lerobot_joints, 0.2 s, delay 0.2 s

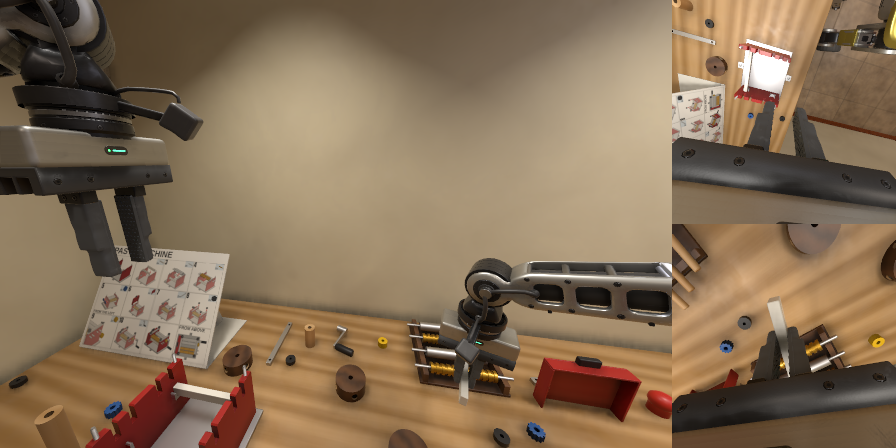R joints 112 51 -121 103 -82 71 78, 459 -254 975, 6 1 -100, 51 86 4, 11. L joints 142 46 -103 97 -51 109 -46, 359 215 1269, 0 0 -100, -98 18 -1, 24. Torso joints 443. Base. Head -2 15. Camera 134 -3 1365, 96 -3 -26, -3 -100 0
{"right_j1.pos": 111.8, "right_j2.pos": 51.1, "right_j3.pos": -121.3, "right_j4.pos": 102.8, "right_j5.pos": -82.0, "right_j6.pos": 70.8, "right_j7.pos": 77.9, "right_grip.pos": 10, "left_j1.pos": 142.2, "left_j2.pos": 46.1, "left_j3.pos": -103.3, "left_j4.pos": 97.4, "left_j5.pos": -50.8, "left_j6.pos": 109.5, "left_j7.pos": -46.2, "left_grip.pos": 22, "t1.pos": 442.9, "forward.pos": 0.0, "left.pos": 0.0, "turn_left.pos": 0.0, "pan.pos": -1.5, "tilt.pos": 15.3}

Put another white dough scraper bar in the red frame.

{"right_j1.pos": 111.9, "right_j2.pos": 51.2, "right_j3.pos": -121.3, "right_j4.pos": 103.2, "right_j5.pos": -82.4, "right_j6.pos": 70.6, "right_j7.pos": 78.2, "right_grip.pos": 0, "left_j1.pos": 142.2, "left_j2.pos": 46.3, "left_j3.pos": -103.3, "left_j4.pos": 97.6, "left_j5.pos": -50.8, "left_j6.pos": 109.5, "left_j7.pos": -46.1, "left_grip.pos": 22, "t1.pos": 442.9, "forward.pos": 0.0, "left.pos": 0.0, "turn_left.pos": 13.3, "pan.pos": -1.5, "tilt.pos": 15.3}
